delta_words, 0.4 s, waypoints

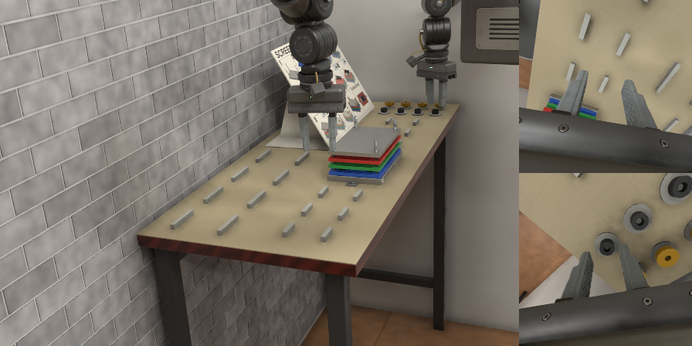R 480 527 1919, 0 100 -1, -58 0 81, 34. L 86 427 1297, 0 100 0, -97 0 26, 44. Base. Camera 569, -3 35 94, 100 9 0

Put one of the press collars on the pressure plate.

R left 3 down 6 away 1 tipaway 0 L right 0 tipaway 0 B500500500
